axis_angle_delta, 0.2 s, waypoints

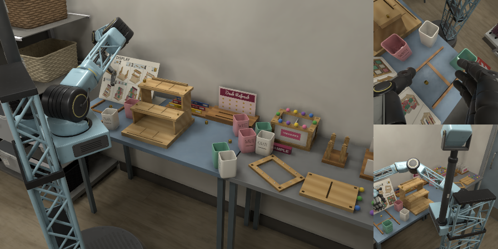R 385 618 189, -27 -51 -82, -93 34 9, 96, tips 0 -61 176, 30 59 178, 0 59 178, -30 58 178. Base. Camera -137 -1249 1020, 43 74 -52, 85 -52 -3

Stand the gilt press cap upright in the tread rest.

position: 1.1 0.2 -1.0; rotation: 0.14 -0.06 0.99 10.2; thumb: 0.0 0.0 0.0; index: 0.0 0.0 0.0; middle: 0.0 0.0 0.0; ring: 0.0 0.0 0.0
base: 0.0 0.0 0.0
